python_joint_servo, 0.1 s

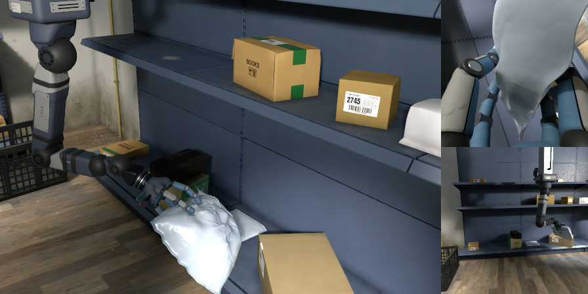R joints 65 -21 119 0 -35 -135, 167 -364 494, 37 -80 -47, 50 59 -63, 72, tips 0 -35 155, 37 25 151, 9 54 155, -39 -2 154. Torso joints 12. Base. Camera -691 -1289 1217, 68 63 -38, 68 -73 1
arm.servo_j([1.139, -0.370, 2.071, 0.002, -0.615, -2.358])
arm.gripper.move(0.072)
arm.move_thumb(0.000, -0.035, 0.155)
arm.move_index(0.037, 0.025, 0.151)
arm.move_middle(0.009, 0.054, 0.155)
arm.move_ring(-0.039, -0.002, 0.154)
torso.move(0.012)
base.move(0.000, 0.000, 0.000)

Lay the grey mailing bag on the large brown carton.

arm.servo_j([1.145, -0.369, 2.068, -0.004, -0.605, -2.358])
arm.gripper.move(0.058)
arm.move_thumb(0.000, -0.008, 0.146)
arm.move_index(0.017, 0.010, 0.149)
arm.move_middle(0.000, 0.033, 0.154)
arm.move_ring(-0.021, 0.000, 0.150)
base.move(0.001, -0.002, 0.003)
